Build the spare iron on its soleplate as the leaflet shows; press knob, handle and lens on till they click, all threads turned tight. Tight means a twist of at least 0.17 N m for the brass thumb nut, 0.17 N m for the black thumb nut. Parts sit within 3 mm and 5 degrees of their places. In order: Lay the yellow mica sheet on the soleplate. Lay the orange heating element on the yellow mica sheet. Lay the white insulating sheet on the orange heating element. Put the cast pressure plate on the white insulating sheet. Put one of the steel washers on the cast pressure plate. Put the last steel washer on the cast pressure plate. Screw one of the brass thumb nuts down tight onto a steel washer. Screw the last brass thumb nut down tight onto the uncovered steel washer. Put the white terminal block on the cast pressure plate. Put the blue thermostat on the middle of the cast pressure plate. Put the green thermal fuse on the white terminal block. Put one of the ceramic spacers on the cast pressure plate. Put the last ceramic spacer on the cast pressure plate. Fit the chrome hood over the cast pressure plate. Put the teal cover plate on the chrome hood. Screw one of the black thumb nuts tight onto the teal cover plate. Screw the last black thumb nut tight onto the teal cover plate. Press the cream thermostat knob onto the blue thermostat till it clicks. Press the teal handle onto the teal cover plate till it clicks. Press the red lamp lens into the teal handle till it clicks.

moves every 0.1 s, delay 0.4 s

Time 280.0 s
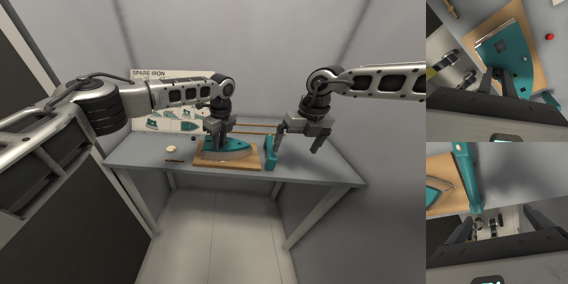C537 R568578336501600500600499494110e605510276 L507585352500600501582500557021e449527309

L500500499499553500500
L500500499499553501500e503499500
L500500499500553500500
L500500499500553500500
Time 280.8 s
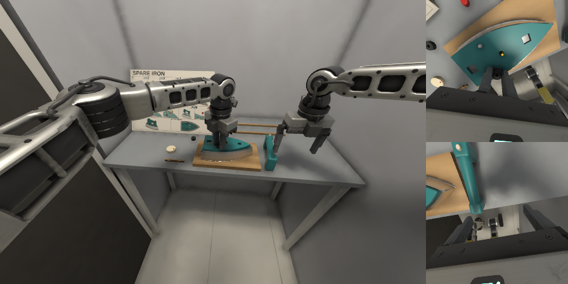C537 R568578336501600500600499495110e605510277 L507586352500600501558500418021e449529309

L500500500499553500500
L500500500500552500500
L500500500500552500500e500498500
L500500500499553500500
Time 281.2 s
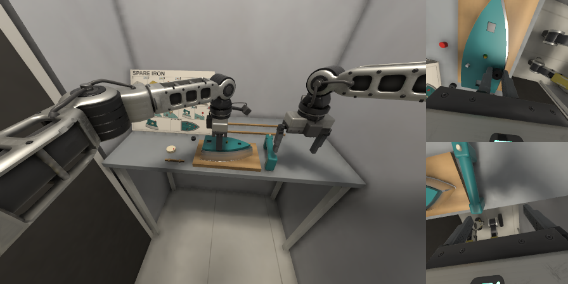C537 R568578336501600500600499494110e605510277 L507586352500600501484501401021e449530309

L500500500500553500500
L500500500500553500500
L500500500500553500500e500498500
L500500500500553500500
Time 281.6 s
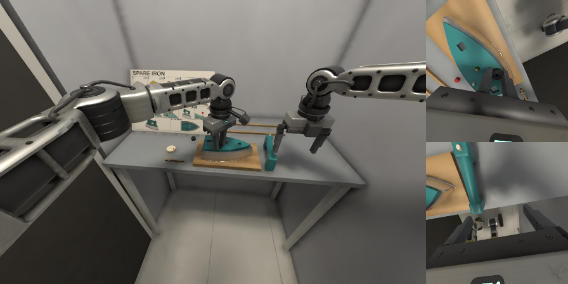C537 R568578336501600500600499494110e605510277 L507585352500600501419500441021e449530309

L500500500500553500500
L500500500500550500500
L500500500500531500500
L500500500500511500500
